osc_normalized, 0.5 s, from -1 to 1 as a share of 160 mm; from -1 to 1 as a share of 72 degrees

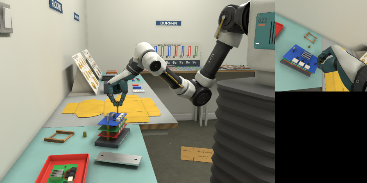R 428 -365 934, 2 2 -100, 77 -63 1, 5, tips 15 37 125, 24 56 126, 6 57 125, -10 42 58, -22 41 52. Base. Camera 757 500 1190, -42 -88 -22, -90 43 0

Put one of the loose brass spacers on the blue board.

[-0.001, 0.004, -0.184, 0.000, 0.000, 0.000, 1.00, 0.000, 0.000, 0.000, 0.000, 0.000, 0.000, 0.000, 0.000, 0.000, 0.000, 0.000, 0.000, 0.000, 0.000, 0.000, 0.000, 0.000, 0.000]
